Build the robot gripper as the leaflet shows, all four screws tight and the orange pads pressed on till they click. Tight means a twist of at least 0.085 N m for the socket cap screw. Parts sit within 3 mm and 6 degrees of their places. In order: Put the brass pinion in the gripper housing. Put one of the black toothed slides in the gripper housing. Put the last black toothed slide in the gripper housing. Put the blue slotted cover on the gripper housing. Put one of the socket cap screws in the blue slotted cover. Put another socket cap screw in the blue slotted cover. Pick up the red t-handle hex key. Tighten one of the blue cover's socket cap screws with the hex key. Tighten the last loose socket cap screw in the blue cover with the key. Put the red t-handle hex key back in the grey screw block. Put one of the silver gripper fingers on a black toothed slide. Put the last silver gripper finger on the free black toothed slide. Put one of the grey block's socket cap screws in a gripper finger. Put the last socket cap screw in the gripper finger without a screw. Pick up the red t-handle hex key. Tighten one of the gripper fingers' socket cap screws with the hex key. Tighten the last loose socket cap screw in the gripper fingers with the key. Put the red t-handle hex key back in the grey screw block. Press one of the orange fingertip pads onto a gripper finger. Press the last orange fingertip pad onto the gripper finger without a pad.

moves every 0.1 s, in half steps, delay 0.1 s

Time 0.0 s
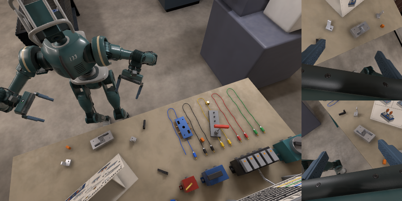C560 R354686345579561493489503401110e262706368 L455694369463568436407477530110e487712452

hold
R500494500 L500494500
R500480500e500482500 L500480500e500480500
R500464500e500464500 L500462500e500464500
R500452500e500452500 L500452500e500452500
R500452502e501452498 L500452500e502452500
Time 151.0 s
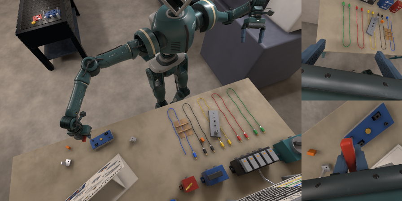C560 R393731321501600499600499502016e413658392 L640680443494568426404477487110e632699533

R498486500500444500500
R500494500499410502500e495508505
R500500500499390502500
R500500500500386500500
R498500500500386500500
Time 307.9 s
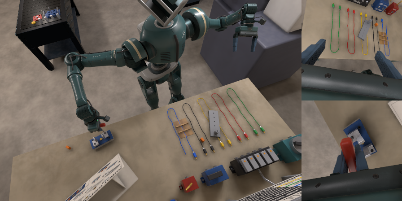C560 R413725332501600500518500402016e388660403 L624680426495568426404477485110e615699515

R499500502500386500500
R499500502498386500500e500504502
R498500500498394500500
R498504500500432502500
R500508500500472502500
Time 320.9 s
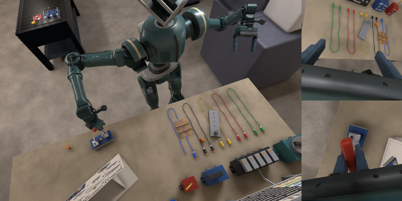C560 R413725332501600500589499454016e388661403 L624680426495568426404477485110e615699515

R500508500500474500500
R500508500500496500500
R500506500500506500500
R500502500500544500500
R500504500500588500500e500500500
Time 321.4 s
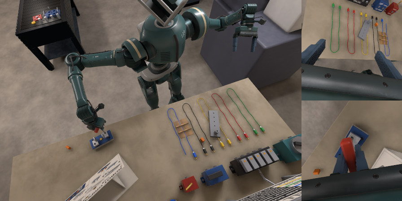C560 R413726332501600500595499469016e388661403 L624680426495568426404477485110e615699515

R500504500500610500500
R500504500502614500500e500506498
R500504498502614500500
R501504498502614500500
R500504498500616500500e500500500
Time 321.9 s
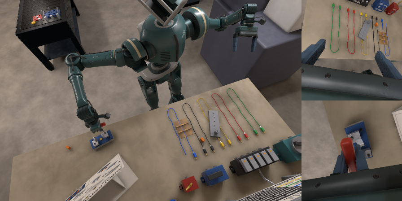C560 R413727332501600500538500408016e388661403 L624680426495568426404477485110e615699515

R500504498500616500500
R500504498500616500500e499506502
R500504498500614500500
R500504498500614500500
R498504499500616498500e500504500
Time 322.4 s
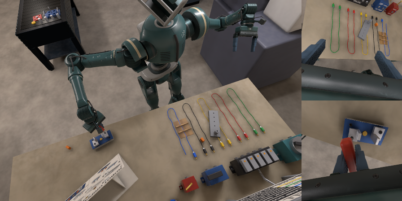C560 R413727332500600500433500426016e388661402 L624680426495568426404477485110e615699515

R498504499500616498500
R498504499501614498500e500504500
R498504499502614500500
R498504500502614500500e499504502
R498504500500616500500
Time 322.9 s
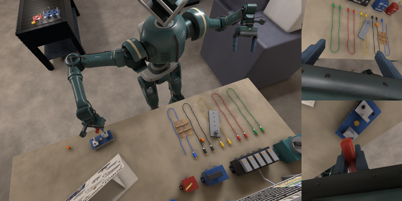C560 R412727331501600500402501519016e388661402 L624680426495568426404477485110e615699515

R498504500500614500500e499502504
R498504500502614500500
R498504500502608500500e500502500
R500504500500570500500
R500504500500528500500
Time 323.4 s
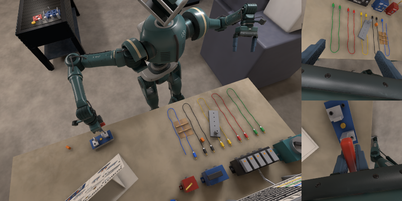C560 R412727332501600500461501592016e388662403 L624680426495568426404477485110e615699515

hold
hold
R500504500500520500500
R500504500500540500500
R500504500500550500500e500502500
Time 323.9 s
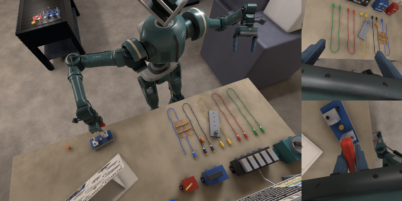C560 R412727332501600500475501597016e388662403 L624680426495568426404477485110e615699515

R500504500500550500500
R500504500500550500500
R498504500500552500500
R498504500500552500500e500504500
R500504500500552500500
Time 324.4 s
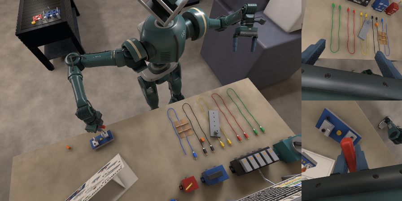C560 R412727332501600500520500598016e388661403 L624680426495567426404477485110e615699515

R500504500500550500500
R500504500500550500500
R500504500500552500500e500502500
R500504500500548500500
R498504500500532500500
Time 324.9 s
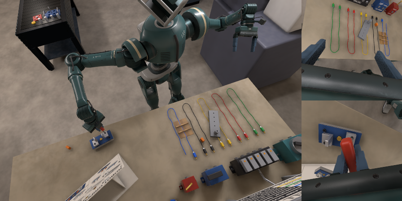C560 R412727332500600500561500580016e388661403 L624680426495568426404477485110e615699515

hold
hold
R500500500500500500500
hold
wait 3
R500502498500512500500
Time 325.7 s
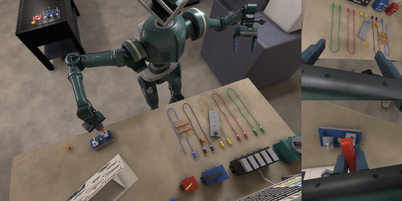C560 R412727332500600499568500574016e388662403 L624680426495568426404477485110e615699515

R500502498500524500500
R500502498500530500500
R498504499500528500500
R498504499500518500500
hold
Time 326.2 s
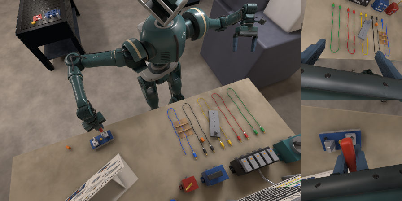C560 R412727332500600500580500560016e388661403 L624680426495567426404477485110e615699515

hold
R498494499500490500500
R500480498500482500500
R502448500500492500500e499500506
R513424501498502500500e500500502
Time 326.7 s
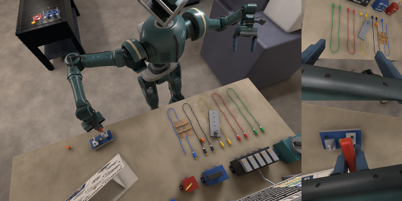C560 R412724332501600500577499564016e388661403 L624680426495568426404477485110e615699515

R546438501500484500500e500504490
R582468498500456500500e505502462
R606496496500434500500e509504444
R615508498500426500500e511502437
R617510500500424500500e515506428
